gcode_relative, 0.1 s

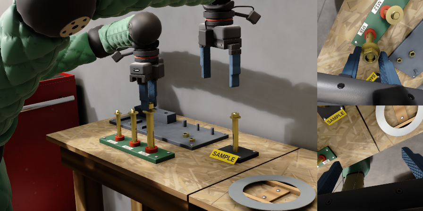R 620 -418 249, 0 0 -100, 0 -100 0, 110. L 553 -161 139, 0 0 -100, 81 58 0, 33. Camera -20 -1440 506, 41 87 -26, 90 -44 -5

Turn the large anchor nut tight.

T2 G91 G1 X0.1 Y0.1 Z1.0 A0.0 B0.0 C9.5 S33.1
